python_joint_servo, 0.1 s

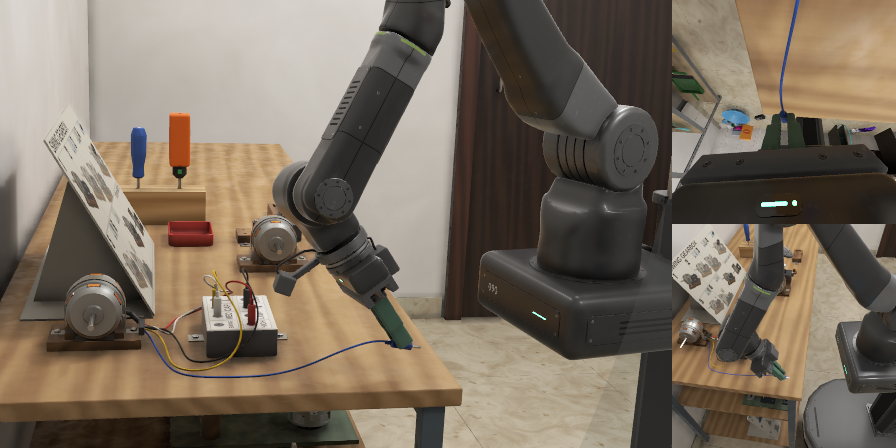R joints -12 53 96 16 62 4, 384 64 55, -54 13 -83, -8 -99 -11, 9. Torso joints 508. Camera 895 1153 484, -35 -91 -23, -94 35 4
arm.servo_j([-0.218, 0.929, 1.677, 0.283, 1.088, 0.061])
arm.gripper.move(0.009)
torso.move(0.508)

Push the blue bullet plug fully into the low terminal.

arm.servo_j([-0.160, 0.828, 1.759, 0.291, 0.959, -0.034])
arm.gripper.move(0.000)
